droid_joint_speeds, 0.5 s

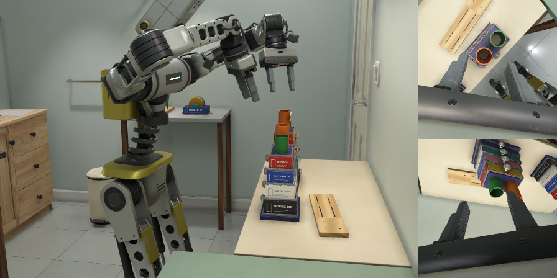R joints 118 43 -90 116 106 -82 -146, 401 -97 383, 26 23 -94, -65 76 0, 56. L joints 117 30 -92 96 108 -79 18, 462 45 392, 23 -26 -94, -76 -65 0, 56. Torso joints 465. Base. Camera 813 -1464 577, -36 91 -22, 93 37 -2

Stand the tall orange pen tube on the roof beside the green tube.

[0.00, 0.00, 0.00, 0.00, 0.00, 0.00, 0.00, 0.49, 0.11, -0.06, 0.08, -0.18, 0.11, -0.16, -0.07, 0.49, -0.001, 0.000, 0.000, 0.000]
